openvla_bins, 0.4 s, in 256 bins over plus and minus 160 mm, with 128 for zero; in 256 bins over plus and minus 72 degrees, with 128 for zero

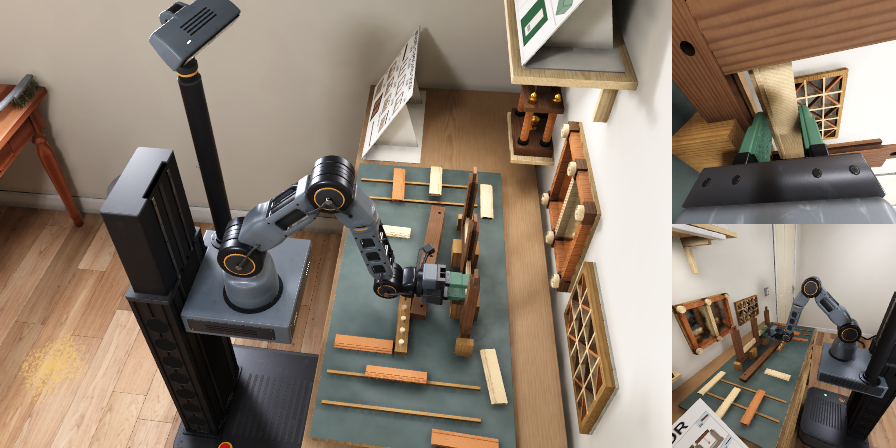R 316 155 1516, 99 8 -13, -4 -69 -72, 35. Base. Camera 1322, -3 -70 -72

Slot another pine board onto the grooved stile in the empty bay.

123 128 129 128 128 128 136 128 128 128
